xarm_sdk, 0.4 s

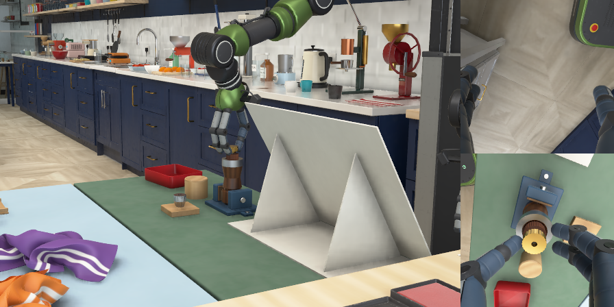R 592 -313 949, 1 -1 -100, 100 -1 1, 32, tips 0 -25 145, 12 24 147, -12 24 146. L 477 221 849, 0 0 -100, -100 0 0, 126, tips 0 75 145, 12 -74 147, -12 -74 147. Base. Camera 1747 592 1204, -77 -61 -18, -62 79 0
right.set_servo_cartesian([592.3, -313.5, 949.4, 179.6, 0.5, 89.5])
right.set_gripper_position(217)
right.move_thumb(0.0, -25.2, 145.4)
right.move_index(11.5, 24.0, 146.5)
right.move_middle(-11.5, 24.3, 146.2)
left.set_servo_cartesian([477.4, 221.0, 849.0, 179.9, 0.0, -90.0])
left.set_gripper_position(850)
left.move_thumb(0.0, 75.2, 145.4)
left.move_index(11.5, -74.1, 146.5)
left.move_middle(-11.5, -74.1, 146.5)
base.move(0.0, 0.0, 0.0)

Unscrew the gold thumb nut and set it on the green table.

right.set_servo_cartesian([590.3, -314.3, 950.7, 180.1, 0.2, 29.1])
right.set_gripper_position(218)
right.move_thumb(0.0, -25.1, 145.4)
right.move_index(11.5, 23.7, 146.5)
right.move_middle(-11.5, 24.4, 146.2)
left.set_servo_cartesian([477.0, 221.0, 849.2, 180.0, 0.0, -90.0])
base.move(0.0, -0.1, 0.0)
